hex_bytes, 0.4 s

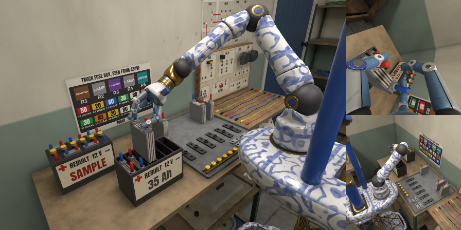R -145 330 660, -67 50 -56, -74 -48 46, 52, tips 0 -44 145, 2 1 136, -48 29 146. Base. Camera 666, -2 45 90, 100 4 0

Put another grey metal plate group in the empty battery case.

7C17C6839800800800BD8800800800800800800800800800800800800
